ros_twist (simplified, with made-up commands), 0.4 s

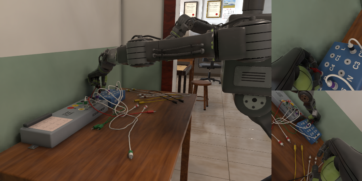R 373 -254 206, 0 0 -100, 97 26 0, 13, tips 18 27 106, 17 67 108, 6 43 74, -10 40 66, -21 39 59. L 663 -110 66, 12 -9 -99, -85 51 -15, 2, tips 17 -34 108, 19 -56 108, 6 -45 63, -10 -43 55, -22 -42 50. Base. Camera 133 888 333, 31 -92 -23, -95 -32 1

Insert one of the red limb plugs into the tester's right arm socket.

right_twist: {linear: {x: -0.002, y: 0.001, z: 0.001}, angular: {x: 0.00, y: 0.00, z: 0.00}}
right_gripper: {position: 0.013}
right_thumb: {thumb_x: 0.000, thumb_y: 0.000, thumb_z: 0.000}
right_index: {index_x: 0.000, index_y: 0.000, index_z: 0.000}
right_middle: {middle_x: 0.000, middle_y: 0.000, middle_z: 0.000}
right_ring: {ring_x: 0.000, ring_y: 0.000, ring_z: 0.000}
right_little: {little_x: 0.000, little_y: 0.000, little_z: 0.000}
left_twist: {linear: {x: -0.002, y: 0.001, z: -0.029}, angular: {x: 0.00, y: 0.00, z: 0.00}}
left_gripper: {position: 0.000}
left_thumb: {thumb_x: 0.000, thumb_y: 0.000, thumb_z: 0.000}
left_index: {index_x: 0.000, index_y: 0.000, index_z: 0.000}
left_middle: {middle_x: 0.000, middle_y: 0.000, middle_z: 0.000}
left_ring: {ring_x: 0.000, ring_y: 0.000, ring_z: 0.000}
left_little: {little_x: 0.000, little_y: 0.000, little_z: 0.000}
cmd_vel: {linear: {x: 0.000, y: 0.000}, angular: {z: 0.000}}
